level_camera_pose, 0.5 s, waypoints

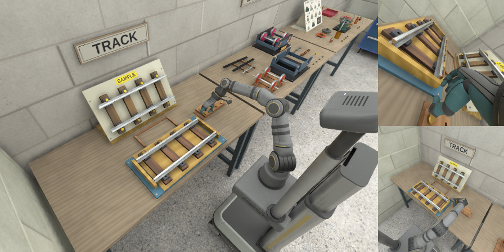R 142 897 926, -9 100 4, -89 -6 -44, 16, tips 15 19 91, 14 59 92, 6 37 62. Base. Camera 969, 3 74 67, 100 -4 0
R535724481491600504411494456016t500500500i500500500m500500500 B500500500

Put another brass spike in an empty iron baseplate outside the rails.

R546733503491599510406495466017i500501500m500500499
